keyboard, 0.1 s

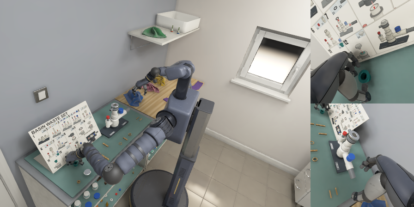R -5 846 1321, 0 100 0, -98 0 -20, 67, tips 15 6 125, 24 88 125, 6 87 126, -10 40 66, -22 39 60. L -365 1097 792, 0 100 0, 98 0 -22, 29, tips 16 -16 107, 16 -78 107, 6 -43 74, -10 -40 66, -21 -39 59. Base. Camera 1131, 8 57 82, 99 -14 0

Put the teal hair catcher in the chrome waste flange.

L> f1 s1 x8 thumb 1 -3 0 index 1 3 1 middle 0 -1 2 ring 0 0 2 little 0 0 2
